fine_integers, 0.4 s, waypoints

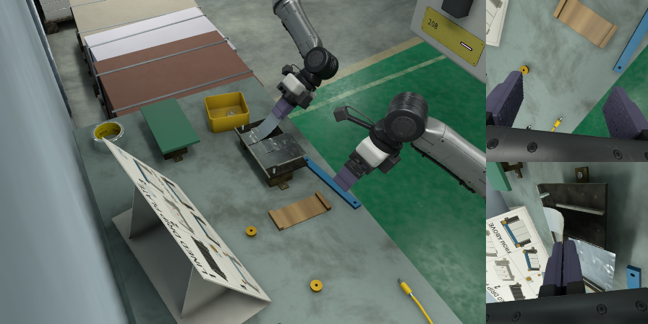R 534 -105 978, 71 1 -71, -71 -1 -71, 0. L 544 242 1081, 34 -20 -92, -89 -38 -25, 94. Base. Camera 1030 737 1806, -29 -63 -72, -90 43 -1
53367,-10547,97775,-17701,17446,-7219,0,54375,24220,108095,-25110,17312,-6266,9400,0,0,0

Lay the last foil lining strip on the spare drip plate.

51472,-10597,93865,-17723,17456,-7213,0,54378,24216,108103,-25108,17310,-6269,9400,-2,6,0
